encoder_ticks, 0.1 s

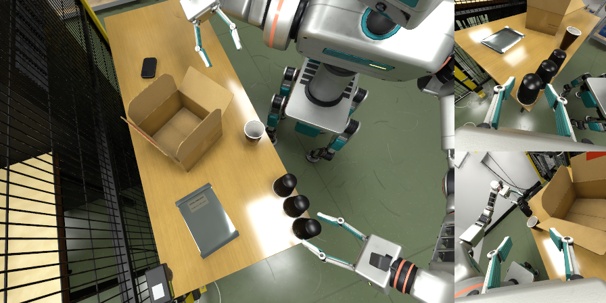R joints -24 60 103 134 -69 91 -20, 418 -386 240, 54 68 -50, 51 -73 -45, 94. L joints 110 17 -48 55 -113 114 -103, 769 53 88, -17 -75 -63, -97 22 0, 76. Torso joints 80. Camera 881 -150 721, -34 -18 -92, -41 91 -3
1780,2732,3221,3574,1263,3080,1816,94,3301,2237,1499,2669,758,3341,871,76,80

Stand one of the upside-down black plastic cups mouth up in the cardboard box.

1780,2732,3220,3574,1263,3080,1815,94,3285,2227,1502,2681,755,3319,888,76,80
